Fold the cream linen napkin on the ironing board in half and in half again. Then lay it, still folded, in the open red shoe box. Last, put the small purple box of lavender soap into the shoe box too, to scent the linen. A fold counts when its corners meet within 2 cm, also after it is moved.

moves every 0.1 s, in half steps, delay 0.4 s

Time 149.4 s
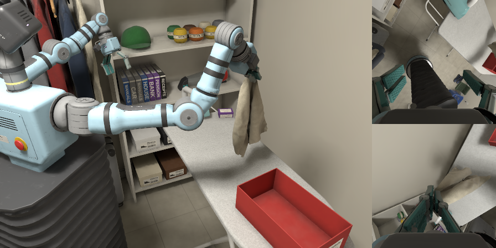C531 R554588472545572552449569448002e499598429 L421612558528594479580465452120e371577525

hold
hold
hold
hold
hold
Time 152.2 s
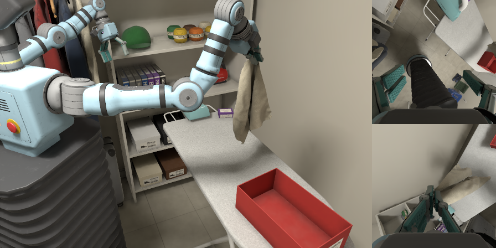C531 R554573472546572552450569448002e499582428 L421597558528594479580465452120e371562525

hold
hold
hold
hold
R497500504
R487504518504506501500
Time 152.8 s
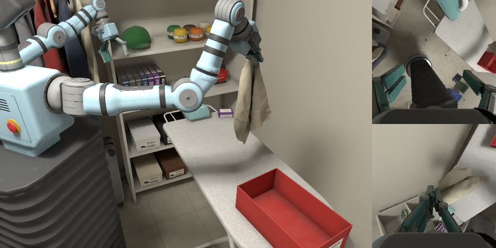C531 R554573472546572552450569448002e499583428 L421597558528594479580465452120e370562525

R474510537508510501500
R462518553512512504500
R456520562515514508500
R451522570517516509500
R451522570519514509500
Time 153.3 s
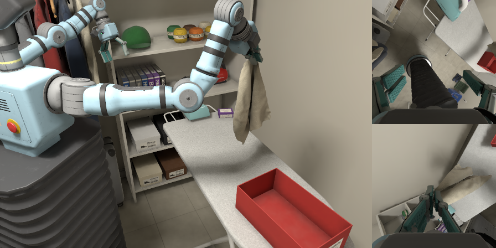C531 R554573472546572552450569449002e499584428 L421597558528594479580465452120e370561525

R451522570519514509500
R453520568519514507500
R454520566517514507500
R454522566517514507500
R453522568519514507500
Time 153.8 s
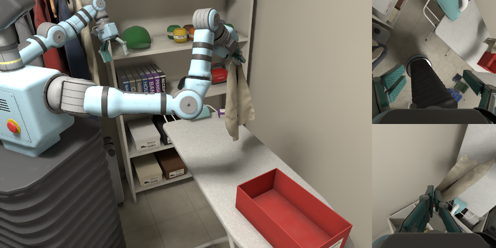C531 R542579490551567554440573467002e498592432 L421597558528594479580465452120e370561525

R453522570519514509500
R453522568517512509500 Le500508500
R453520568517512511500
R453520568514512514500
R453520568512514516500
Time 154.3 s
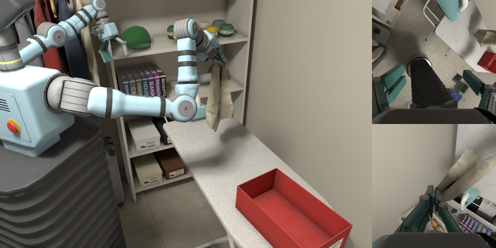C531 R531584506555562557433573486002e493603448 L421597558528594479580465452120e370561525

R454518566507514519500
R456516562505512521500
R464512551504510517500
R477510535502506512500
R487504516
